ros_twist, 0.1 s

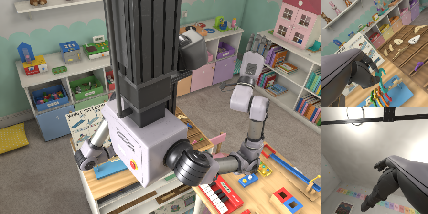R 461 -76 909, 87 49 4, -2 -3 100, 96, tips 15 -12 123, 26 105 124, 5 106 125, -16 106 122, -40 102 103. L 202 385 216, 6 2 -100, -34 -94 -4, 1, tips 14 -35 124, 21 -58 125, 5 -45 63, -12 -43 56, -28 -40 51. Base. Camera -400 -594 1388, 48 60 -64, 79 -61 2

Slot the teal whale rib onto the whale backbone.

right_twist: {linear: {x: 0.000, y: 0.000, z: 0.000}, angular: {x: 0.00, y: 0.00, z: 0.00}}
right_gripper: {position: 0.096}
right_thumb: {thumb_x: 0.000, thumb_y: 0.000, thumb_z: 0.000}
right_index: {index_x: 0.000, index_y: 0.000, index_z: 0.000}
right_middle: {middle_x: 0.000, middle_y: 0.000, middle_z: 0.000}
right_ring: {ring_x: 0.000, ring_y: 0.000, ring_z: 0.000}
right_little: {little_x: 0.000, little_y: 0.000, little_z: 0.000}
left_twist: {linear: {x: -0.201, y: 0.034, z: -0.017}, angular: {x: 0.00, y: 0.03, z: 0.67}}
left_gripper: {position: 0.000}
left_thumb: {thumb_x: 0.000, thumb_y: 0.000, thumb_z: 0.000}
left_index: {index_x: 0.000, index_y: 0.000, index_z: 0.000}
left_middle: {middle_x: 0.000, middle_y: 0.000, middle_z: 0.000}
left_ring: {ring_x: 0.000, ring_y: 0.000, ring_z: 0.000}
left_little: {little_x: 0.000, little_y: 0.000, little_z: 0.000}
cmd_vel: {linear: {x: 0.000, y: 0.000}, angular: {z: 0.00}}
